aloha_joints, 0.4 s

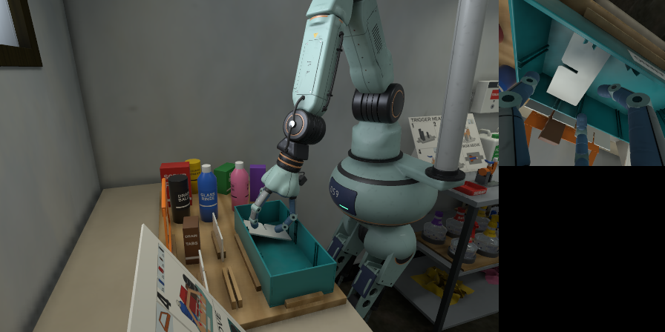R joints -26 27 130 -90 14 25, 405 151 92, 34 -5 -94, 4 100 -4, 83, tips 0 -77 146, 31 18 146, -31 18 147. Torso joints 303. Base. Camera 616 726 455, -27 -90 -33, -96 29 0
[-0.455, 0.477, 2.272, -1.566, 0.241, 0.437, 0.58, 0.000, -0.077, 0.146, 0.031, 0.018, 0.146, -0.031, 0.018, 0.147, 0.303, 0.000, 0.000, 0.000]

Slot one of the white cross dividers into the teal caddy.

[-0.457, 0.555, 2.262, -1.829, 0.260, 0.708, 0.59, 0.000, -0.078, 0.146, 0.031, 0.018, 0.146, -0.031, 0.018, 0.147, 0.303, 0.000, 0.000, 0.000]
